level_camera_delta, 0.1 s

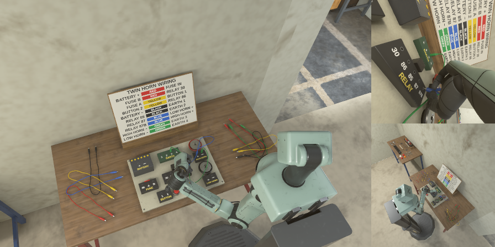R 64 1511 742, 56 78 28, -36 -8 93, 0, tips 22 42 129, 25 65 131, 9 54 75, -14 52 67. Base. Camera 1574, 2 83 56, 100 -3 0

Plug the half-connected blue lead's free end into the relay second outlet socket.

R496499498502501493501t502505498i501494497m500500500r500500500
